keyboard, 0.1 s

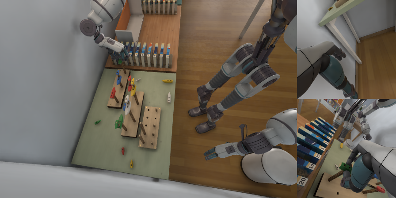R -227 701 644, 6 99 -14, 96 -10 -28, 10, tips 25 35 133, 27 76 136, 9 56 79. L 348 975 123, 0 100 0, 96 0 27, 119, tips 21 14 152, 30 -130 154, 6 -130 154. Base. Camera 1627, -7 89 46, 100 8 0

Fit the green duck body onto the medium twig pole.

R> d1 r6 s1 z6 thumb 0 -4 0 index -1 6 0 middle 0 -1 2
